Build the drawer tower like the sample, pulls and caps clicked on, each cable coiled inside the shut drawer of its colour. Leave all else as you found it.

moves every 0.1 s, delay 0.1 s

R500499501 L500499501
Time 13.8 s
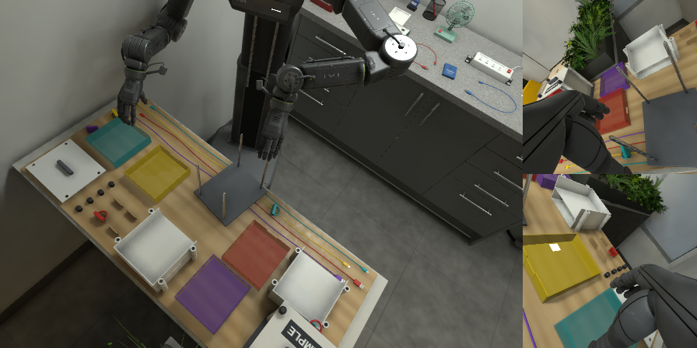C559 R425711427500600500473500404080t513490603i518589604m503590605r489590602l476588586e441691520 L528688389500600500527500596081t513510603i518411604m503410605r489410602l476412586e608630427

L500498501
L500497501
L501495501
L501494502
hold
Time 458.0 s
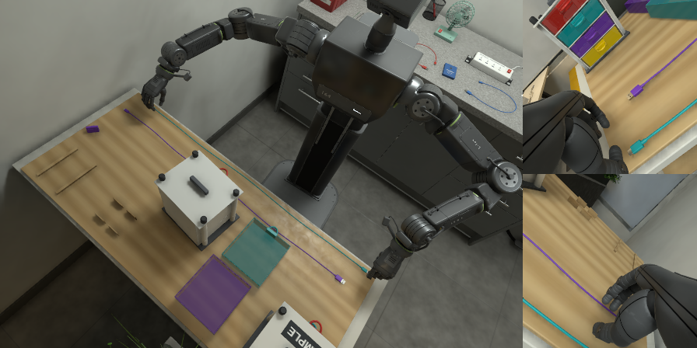C559 R432733456492599489438486423024t512521605i518558605m503557605r489558602l477559592e506685525 L620737311500600500562500579015t514480590i514441592m505464562r492466555l482467550e699676365

hold
hold
Rt500496501i499504501m500497498r500499499
Rt500487502i498515502m501486488r501490494l501496499
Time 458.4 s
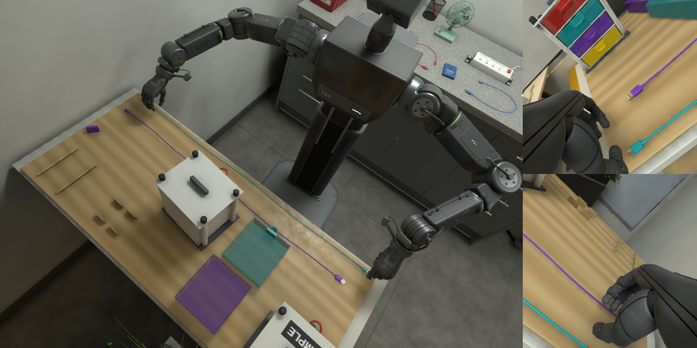C559 R432733456492599489438486423024t512521605i518559606m503557605r489558602l477559592e506685525 L620738311500600500562500579015t514480590i514441592m505464562r492466555l482467550e699677365

Rt500476501i496524500m501479472r501478480l504481490
Rt501474498i496525497m501485468r502477463l506473474
Rt501480497m501494472r500486464l504480465
Rl502492471
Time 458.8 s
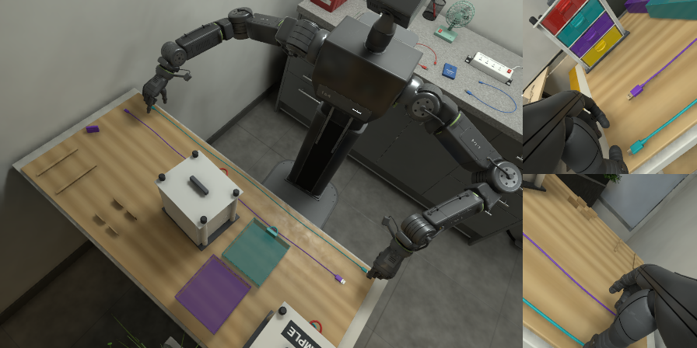C559 R432733456492599489438486423051t513496605i514584605m504537574r490533573l482535574e506685525 L620737311500600500562500579015t514480590i514441592m505464562r492466555l482467550e699677365

Rt500496499m501499493r501501490l500500486
Rm500500497l500500496
R500500502t499502501i499493501m500500498r500501497l500501497
R497502506501500499500t500507501i500487495 L500501501
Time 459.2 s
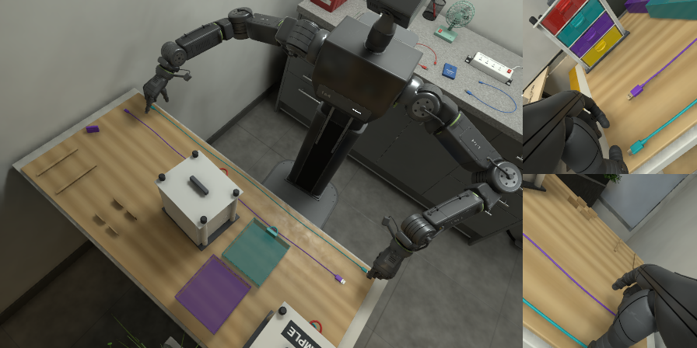C559 R432733456492599489438486423060t513490603i513588604m505537563r492534557l482532553e506685525 L620737311500600500562500579015t514480590i514441592m505464562r492466555l482467550e699677365

R492505511503500497500t500510498i500484489r500500499 L500502502
R486508517506500496500t500511494i500488487 L499503503
R482511522507500495500i500491492 L499503503
R482510522507500495500i501490497
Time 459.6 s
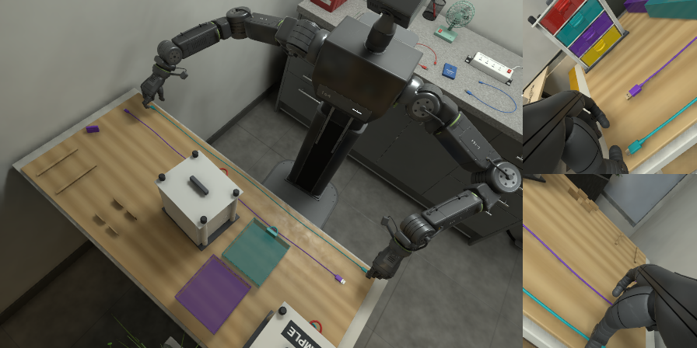C559 R427736461496600495438493422035t512504605i513568592m505537562r492534556l482533551e503683523 L619738312500600500562500579015t514480590i514441592m505464562r492466555l482467550e698677365

R486508519506500496500t501499492i501491499 L500501501
R491504512t500502488i501495500
R497501506502500499500t500509491i500497500
Rt500511494i500499500
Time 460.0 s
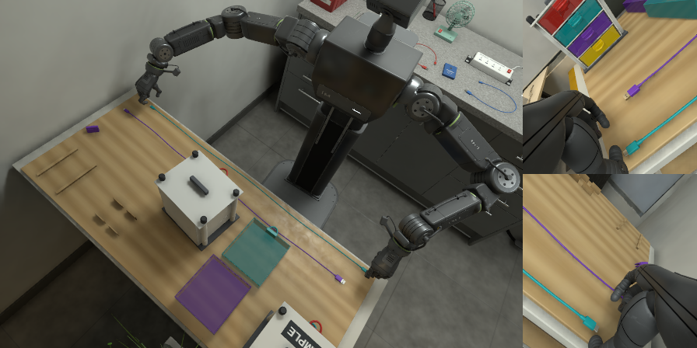C559 R423739466500600500438500422029t513506595i514560592m505537562r492534556l482533551e500682521 L619739312500600500562500579015t514480590i514441592m505464562r492466555l482467550e698678365

Rt501510497
Rt500504499i500497499l500500499
Rt500505498i501491496m500500498r500500498l500500498
Rt500501500i500501500m500499500r500501500l500499500
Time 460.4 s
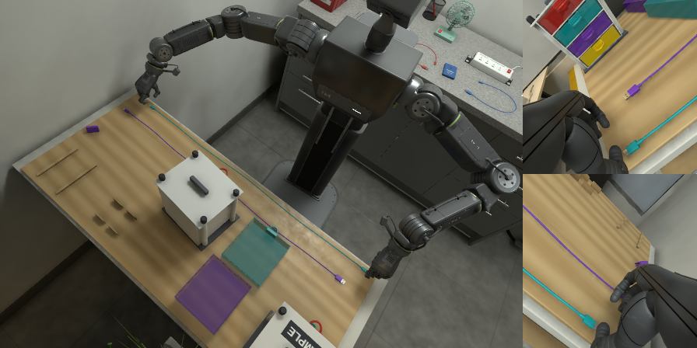C559 R423739466500600500438500422017t513517591i514557591m505537562r492534556l482533550e500681520 L619739312500600500562500579015t514480590i514441592m505464562r492466555l482467550e698678365

R501501500t501503500i500501501m500500501r500500501 L501501501t500499500i500502499
R501503500t501503500i500501501m500500501r500500501l500500501 L501504501500501500500t501495499i501506498m500500499r500500499l500500499
R500507501t501505498i501494498m500500499r500500499l500501499 L501508502t500499500i500502500m500499500r500501500l501500500
R500512502t500501500i500500501m500501500r500500499l501500500 L501513502500501500500t501494498i501505498m500500499r500500499l500500499
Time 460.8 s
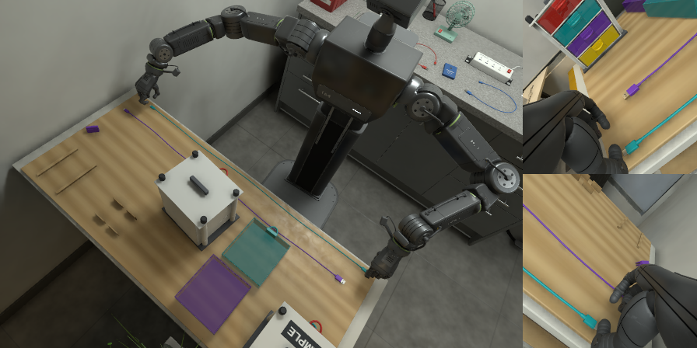C559 R423739466500600500438500422012t514521590i515556591m505536562r492534556l482533550e500681520 L619740312500600500562500578011t514478590i515445591m505464562r492466555l482467550e698678365

R500516502t500500501i499502501m500500501r500500501 L501515502500501500500t500501501i500498501m500500501r500500501l500500501
R500516502500499500500m500500501r500500501 L501515502
R500513502 L501513502500501500500
R501508501 L501509502t500501500
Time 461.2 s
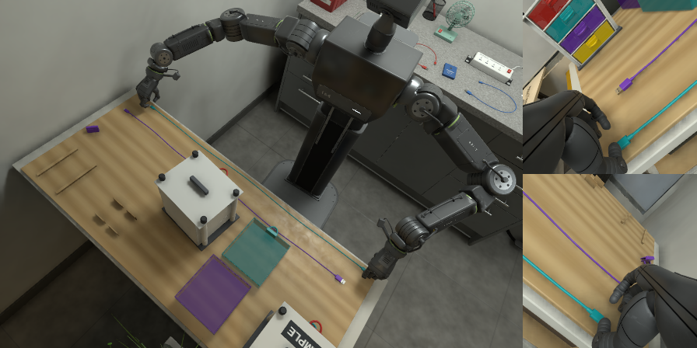C559 R423745467500600500438500421012t514522591i514557592m505537563r492534556l483532550e500684519 L619745313500600500563500577012t514478591i515443591m505464563r492466556l482467551e697681365

R501504501 L501504502500501500500
L501501501
hold
hold
R501501501 L501501500
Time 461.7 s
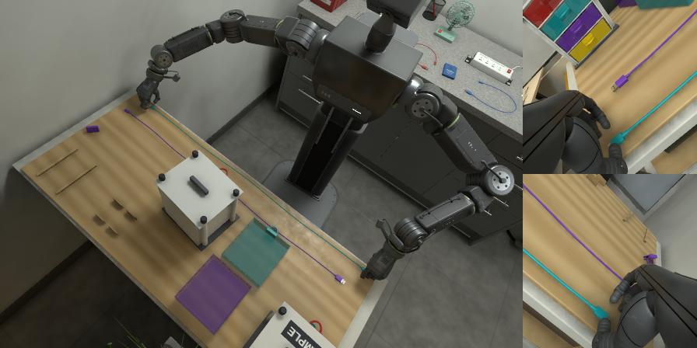C559 R423747467500600500438500421012t514522591i514557592m505537563r492534556l483532550e500684518 L619747313500600500564500577012t514478590i515443592m505464563r492466556l482467551e697681365

R501502501 L501503500
R501505501e499500499 L501506501
R501506501e500500499 L501507501
R501506501e499501498 L500507501
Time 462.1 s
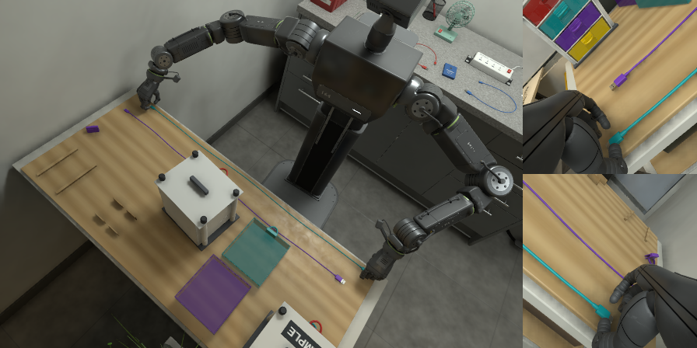C559 R423748467500600500438500421012t514522591i514557592m505537563r492534556l483532550e499685518 L619748313500600500564500577012t514478590i515443592m505464563r492466556l482467551e697682365

R501505501 L500505500
hold
L501501500
hold
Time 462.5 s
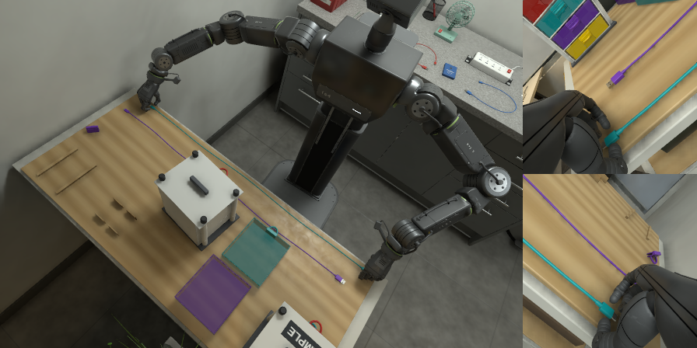C559 R423750467500600500438500421012t514522591i514557592m505537563r492534556l483532550e499685517 L619750313500600500564500577012t514478590i515443592m505464563r492466556l482467551e696683365

hold
Rt500505500i500495500 Lt500495500i500505500
hold
Ri500495500 Li500505500
Ri500495500 Li500505500
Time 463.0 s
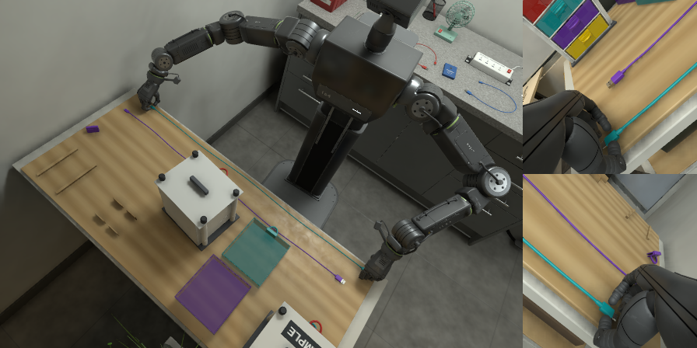C559 R423750467500600500438500421006t514526591i515553592m505536562r492534556l483532550e499685517 L619750313500600500564500577006t514474590i515447592m505464563r492466556l482467551e696683365

Rt500501500i500495500 Li500505500
Rt500502500i501495500 Lt500499500i500505500
Rt500502500i501495500 Lt501498500i501505500
Rt501502498i501496498 Lt501498499i501504498r500500499l500500499
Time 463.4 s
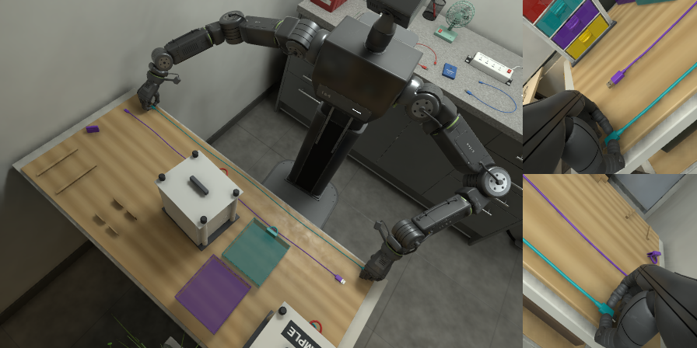C559 R423750467500600500438500421002t514527591i515548592m505536562r492534556l483532550e499685517 L619750313500600500564500577003t514473591i515452592m505464563r492466556l482467551e696683365

Rt501510494i502489493m500500498r500500498l500500498 L501500501t501490494i502511492m500500498r500500498l501500498
Rt503518489i504484487m500500497 Lt502483489i504517487m500500497r500500497
Rt503519488i504482486r500500497 Lt503480488i503518486l501500498
Rt503521487i504480485m500500497l501500498 Lt503479487i502519485m500500497r500500498l501500498
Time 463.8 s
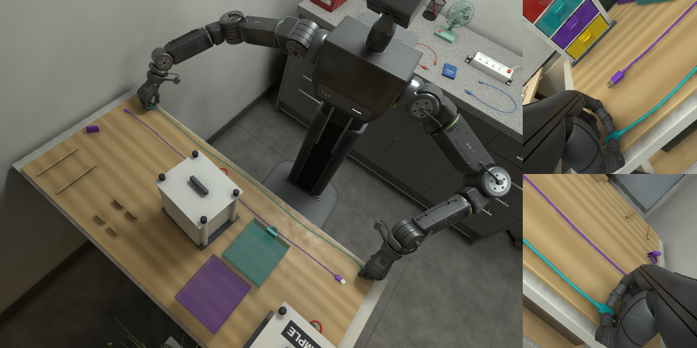C559 R423750467500600500438500421001t515528590i516547592m505536560r492534554l482532549e499685517 L619750313500600500564500577001t514472590i517453592m505463560r492466554l482467549e696683365

Rm500500497r500500498 Li504520485m500500497r500500498
Rr500500498l501500498 Lr500500498l500500498
Ri505480484m500500497r500500498l500500498 Lm500500497r500500498l500500498
hold
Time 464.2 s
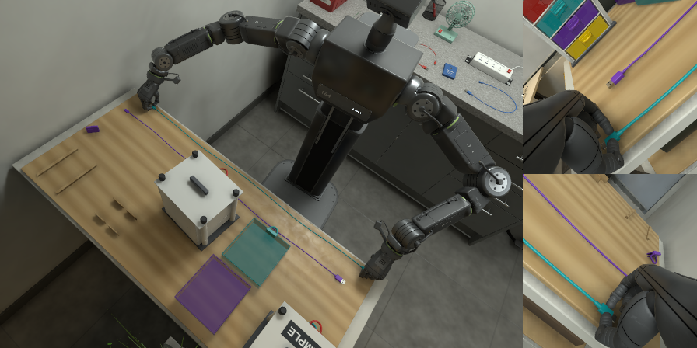C559 R423750467500600500438500421001t515528591i516547592m505537557r492534552l483532547e499685517 L619750313500600500564500577002t514472591i515453592m505463557r492466551l483467546e696683365

R501498499499500500500m500500498r500500498l500500498 L501499500i505520484m500500497r500500498l500500498
R502494497498500499500m500500498r500500498 L500496499500501500500
R504489494497499498500 L500490498499502501500
R507482491496499497500 L499484498499504501500m500499499r500499498l500499499
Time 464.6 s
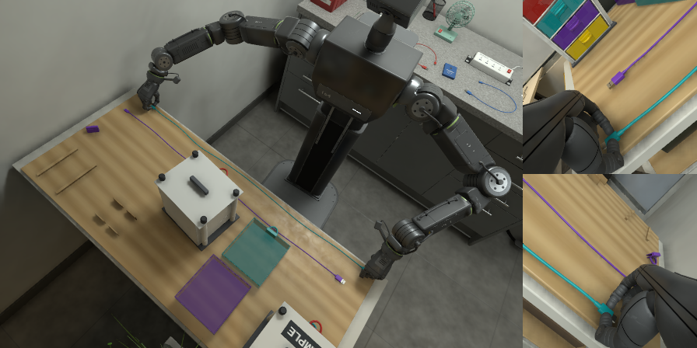C559 R423749466501600499438500421001t515528591i515547592m505537554r492533549l482533545e499685517 L619749313500600500564500577001t514472591i515453592m506463554r492467549l482467544e696683365

R509474488495498496500m500501499r500501499l500501499 L499476497498505502500
R511467484493498495500 L498470495498507503500
R510470485493498496500 L498472495498506503500
R507481491 L499483497
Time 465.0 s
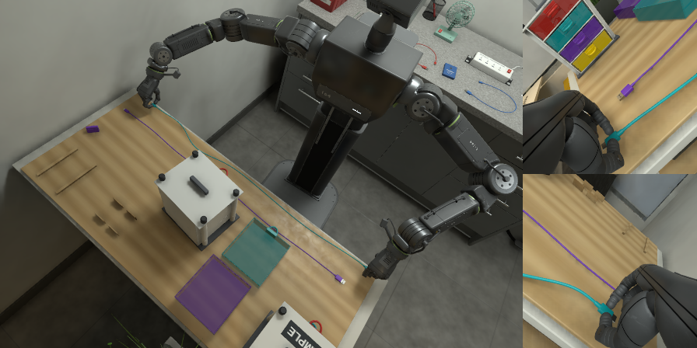C559 R427739461506599492440497420001t515528591i515547592m505538553r492534548l482533544e500683519 L618739311497600498570504571002t514472591i515453592m506462553r492466548l482466544e698678365

Rr499501499l500501499 Lm500500499r499499499l500499499
L501498500
R501499500
hold
R504490496498499499500 L501491499499502501500
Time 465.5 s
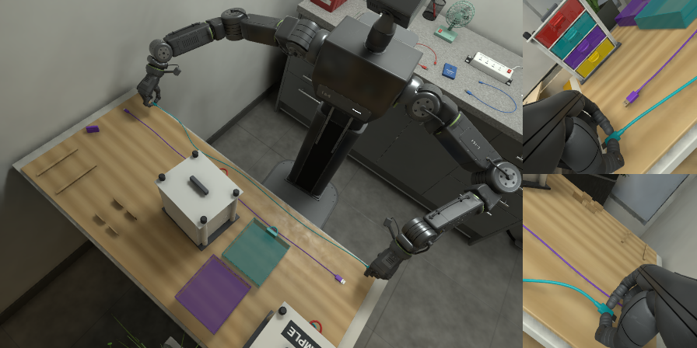C559 R427737460507599490441496420001t515528591i515547592m505538553r491535547l482534543e500683520 L617738310497600497571504571002t514472591i515453592m506462552r491465547l482465543e698677365

R510473487494498497500 L500475496497505502500
R516459480490498497500 L500461494496507504500
R519452477489498497500e505497507 L500455493495508505500
R521450477489499498500e506498508 L501453493495508506500
